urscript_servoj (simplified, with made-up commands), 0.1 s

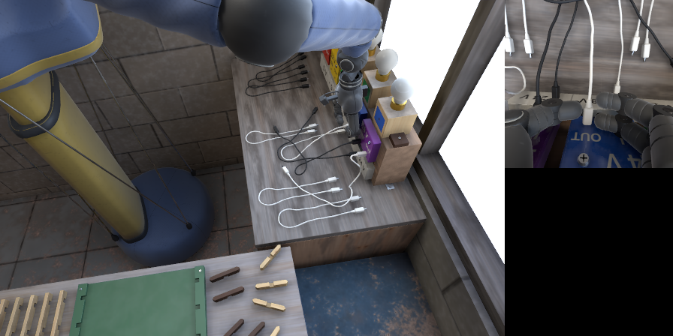R joints 83 53 -114 91 -57 -8 51, 759 -459 882, 7 -2 -100, 24 97 0, 16, tips 0 -20 158, 15 18 160, -15 19 160. Torso joints 911. Camera 297 -1047 1683, 14 57 -81, 93 -36 -10
servoj([1.4508, 0.9283, -1.9957, 1.5821, -1.0011, -0.1439, 0.8855])
rq_move(228)
set_thumb([0.000, -0.020, 0.158])
set_index([0.015, 0.018, 0.160])
set_middle([-0.015, 0.019, 0.160])
set_torso([0.911])

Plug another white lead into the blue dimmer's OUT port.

servoj([1.4558, 0.9342, -1.9921, 1.5979, -1.0093, -0.1484, 0.8959])
rq_move(230)
set_middle([-0.015, 0.018, 0.160])
